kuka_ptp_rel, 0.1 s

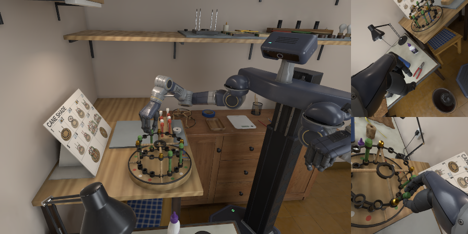R joints 60 78 -58 92 77 -83 2, 537 -283 146, 2 4 -100, 92 40 3, 14, tips 15 31 124, 24 62 126, 6 59 125, -10 43 56, -22 42 51. L joints 101 83 -30 121 126 -105 0, 248 299 231, 0 -1 -100, -82 57 0, 7, tips 15 -31 125, 15 -62 125, 6 -44 74, -10 -41 66, -21 -39 59. Torso joints 559. Base. Camera 892 497 639, -48 -76 -44, -85 52 3

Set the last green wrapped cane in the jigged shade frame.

R: PTP_REL {A1 -0.29, A2 1.02, A3 0.83, A4 -0.42, A5 0.69, A6 -0.82, A7 0.21}
R: GRIP(21.1)
R: SET_thumb({thumb_x 0.1, thumb_y -2.2, thumb_z 0.0})
R: SET_index({index_x 0.0, index_y 2.3, index_z 0.0})
R: SET_middle({middle_x 0.0, middle_y 3.2, middle_z 0.0})
R: SET_ring({ring_x 0.1, ring_y -0.6, ring_z 1.1})
L: GRIP(6.7)
